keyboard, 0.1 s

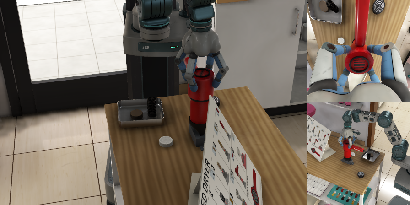R 119 687 1207, 3 100 0, 86 -2 -51, 68, tips 0 -43 157, 44 0 157, 0 44 157, -43 0 157. Base. Camera 901, -1 53 84, 100 3 0

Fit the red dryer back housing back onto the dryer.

> f2 x15
